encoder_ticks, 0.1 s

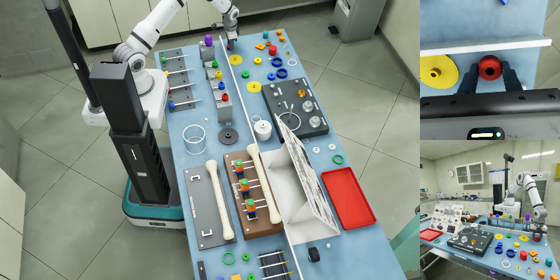R joints 42 57 87 0 36 31, 512 -403 14, 0 0 -100, 95 30 0, 39. Torso joints 614. Base. Camera -1108 -520 1466, 56 10 -82, 10 -99 -5
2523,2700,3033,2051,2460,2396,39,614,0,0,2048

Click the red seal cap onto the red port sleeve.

2523,2695,3034,2051,2463,2396,0,614,0,0,2048
